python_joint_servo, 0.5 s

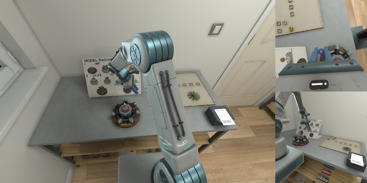R joints -17 36 8 98 -33 65 140, 540 105 179, -3 -47 -88, -100 10 -2, 21. Torso joints 517. Base. Head -5 48. Camera 2 144 766, 67 -6 -74, -9 -100 0
arm.servo_j([-0.305, 0.631, 0.140, 1.715, -0.574, 1.129, 2.438])
arm.gripper.move(0.021)
torso.move(0.517)
base.move(0.000, 0.000, 0.000)
head.move(-0.086, 0.837)

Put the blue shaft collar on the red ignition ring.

arm.servo_j([-0.428, 0.629, 0.192, 1.754, -0.470, 1.200, 2.708])
arm.gripper.move(0.011)
head.move(-0.085, 0.837)
